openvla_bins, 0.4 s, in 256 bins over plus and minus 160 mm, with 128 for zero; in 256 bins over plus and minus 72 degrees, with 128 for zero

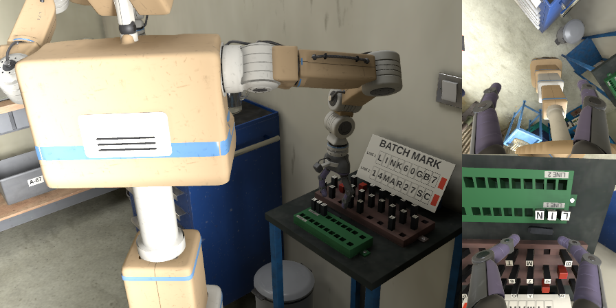R 306 130 1490, 3 91 42, -55 -34 76, 65, tips 0 -41 146, 0 40 147. L -271 -210 1555, 7 90 43, 99 -3 -11, 126, tips 0 75 146, 0 -74 147. Base. Camera 859, -8 -90 -44

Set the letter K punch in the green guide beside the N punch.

129 141 137 131 135 127 132 128 128 128 128 128 128 128 128 128 128 128 128 255 128 128 128 128 128 128 128 128 128
